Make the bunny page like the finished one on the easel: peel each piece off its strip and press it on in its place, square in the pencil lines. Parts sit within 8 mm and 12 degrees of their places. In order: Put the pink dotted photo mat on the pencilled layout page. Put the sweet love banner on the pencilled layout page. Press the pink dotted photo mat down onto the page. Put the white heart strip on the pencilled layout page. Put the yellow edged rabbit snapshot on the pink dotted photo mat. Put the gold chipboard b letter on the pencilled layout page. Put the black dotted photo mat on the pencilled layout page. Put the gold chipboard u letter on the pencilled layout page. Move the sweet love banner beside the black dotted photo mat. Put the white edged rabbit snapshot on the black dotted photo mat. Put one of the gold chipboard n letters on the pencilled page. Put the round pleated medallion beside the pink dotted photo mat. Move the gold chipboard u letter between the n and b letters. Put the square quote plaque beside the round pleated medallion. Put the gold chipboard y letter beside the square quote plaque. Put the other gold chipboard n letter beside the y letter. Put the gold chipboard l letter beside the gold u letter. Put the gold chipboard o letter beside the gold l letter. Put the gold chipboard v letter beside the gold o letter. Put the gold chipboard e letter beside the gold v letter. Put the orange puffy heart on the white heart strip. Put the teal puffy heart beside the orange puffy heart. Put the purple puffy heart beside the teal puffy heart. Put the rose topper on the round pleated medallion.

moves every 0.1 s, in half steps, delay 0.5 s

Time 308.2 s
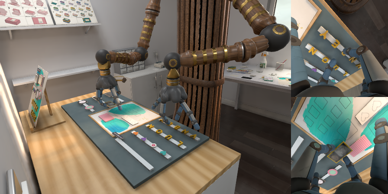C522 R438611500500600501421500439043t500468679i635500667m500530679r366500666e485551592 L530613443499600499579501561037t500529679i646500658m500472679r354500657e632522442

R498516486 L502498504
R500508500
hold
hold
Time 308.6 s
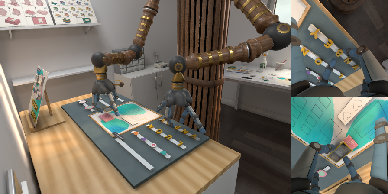C522 R435614485500600501421501439043t500468679i635500667m500530679r366500666e477545582 L532616442500600500579500561037t500529679i646500658m500472679r354500657e634521443

hold
hold
hold
R500508503 L500510503
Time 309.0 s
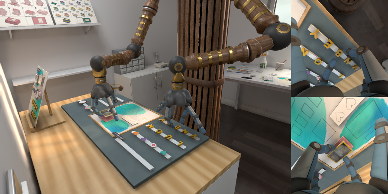C522 R435616484500600500421500439043t500468679i635500667m500530679r366500666e477544580 L532616442500600500579500561037t500529679i646500658m500472679r354500657e634521443

R500516503 L500520503
R500518503 L500522503
R499514502 L500516503
R500508503 L500508503
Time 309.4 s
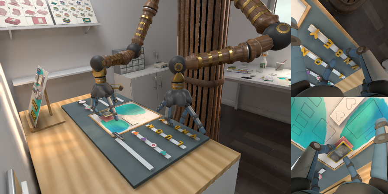C522 R435616484500600500421500439043t500468679i635500667m500530679r366500666e477544580 L532616442500600500579500561037t500529679i646500658m500472679r354500657e634521443

L500502503
hold
Rm500498499 Lt500496499m500503500
Rt500501500m500499500 Lt500494499m500505500
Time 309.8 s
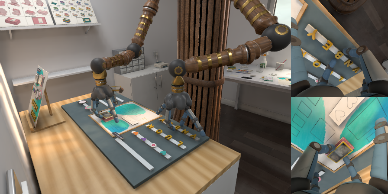C522 R435620484500600500421500439043t500468679i635500667m500530679r366500666e477544580 L532620442500600500579500561037t500529679i646500658m500472679r354500657e633523443

Rt500499500m500501500 Lt500494500m500505500
Rt500498500m500501500 Lt500496500m500505500
Rt500498500m500502500 Lt500501500m500505500
Rt500498500m500502500 Lt500498499i498500502m500504498r502500502
Rt500499500i504500497m500503500r496500497 Lt500497498i494500505r503500503
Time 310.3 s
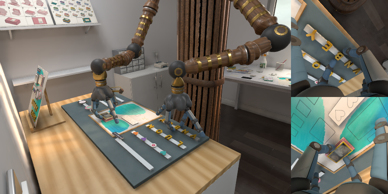C522 R435620484500600500421500439043t500468679i635500667m500531679r366500666e477544580 L532621442500600500579500561034t500527679i646500658m500473679r354500657e633523444

Ri507500494r492500495 Lt500495498i492500506m500504497r505500504
R500496503i509500493r491500494 Li493500505m500504498r506500505
R500484503498500503500i507500494r493500495 L500494503t500496499i495500504r506500505
R497474500495500506500i505500496 L500488503t500497499i497500503r505500504
